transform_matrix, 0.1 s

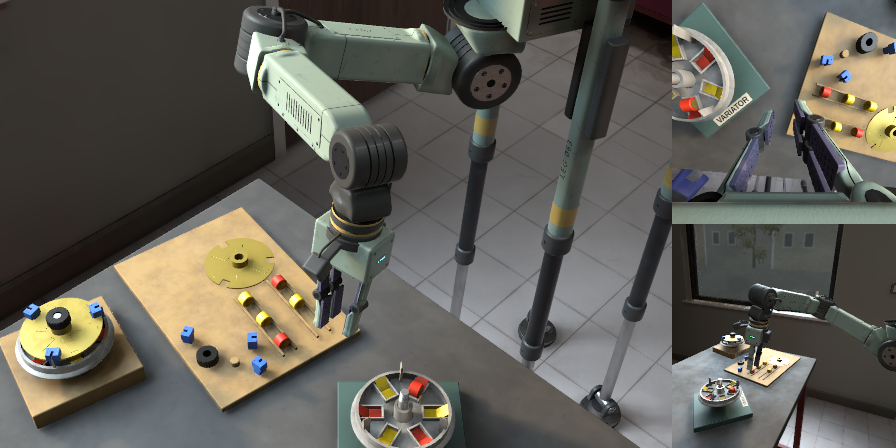R 610 356 921, 15 4 -99, 51 -86 4, 24. Base. Camera 889 1048 1780, -27 -68 -68, -93 37 0
matrix: 0.845 0.513 0.152 0.610 0.512 -0.858 0.044 0.356 0.153 0.041 -0.987 0.921; gripper: 0.024
base: 0.000 0.000 0.000

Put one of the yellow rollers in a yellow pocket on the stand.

matrix: 0.872 0.415 0.258 0.632 0.413 -0.908 0.066 0.310 0.261 0.049 -0.964 0.908
